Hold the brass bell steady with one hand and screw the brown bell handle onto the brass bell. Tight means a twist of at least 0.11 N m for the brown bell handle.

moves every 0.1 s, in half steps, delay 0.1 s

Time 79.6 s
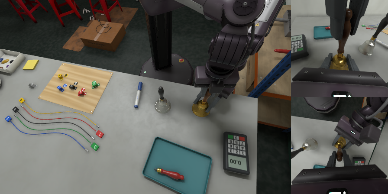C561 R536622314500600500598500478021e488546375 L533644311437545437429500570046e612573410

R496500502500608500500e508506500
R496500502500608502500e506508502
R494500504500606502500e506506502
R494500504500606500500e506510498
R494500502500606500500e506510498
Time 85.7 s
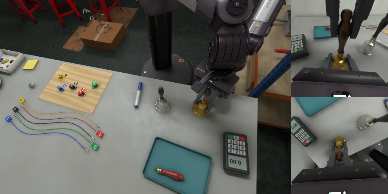C561 R535622314500600500432500573021e486540378 L533644311437545437429500570046e612573410

R496498502498604500500e515538487
R496498502498606500500
R496498502500606500500
R496500502500608500500e514518499
R498500504498606500500e506504500
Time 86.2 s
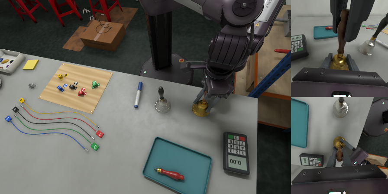C561 R535622314500600501525499597021e488547375 L533644311437545437429500570046e612573410

R496500504498606500500e508504500
R496500502500608500500e510506502
R496500502500606500500e510504502
R496500502500606500500e508508500
R496500502498608500500e506510498
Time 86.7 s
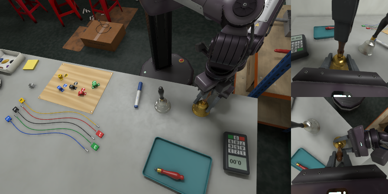C561 R535622314500600501596500530021e488547375 L533644311437545437429500570046e612573410

R496500502498608500500e508504500
R496500502500606500500e510504502
R496500502500606500500e508510500
R496500504500606500500e508508500
R496500504500608500500e506506500
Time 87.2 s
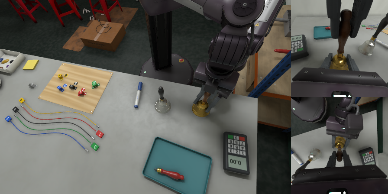C561 R536622314500600500581500441021e488547375 L533644311437545437429500570046e612573410

R496500502500608500500e508508500
R496500502500606500500e508508500
R496500504500606500500e506506500
R496500504500608500500e506506500
R494500502500608500500e506508500
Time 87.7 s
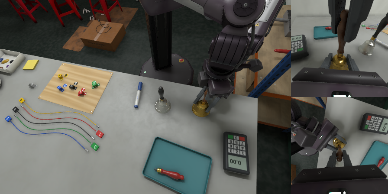C561 R536622314500600500482500402021e488547375 L533644311437545436429500570046e612573410

R494500502500606500500e506506500
R494500504500606500500e506506500
R496500504500608502500e508508502
R496500504500608502500
R494500504500608500500e510520497
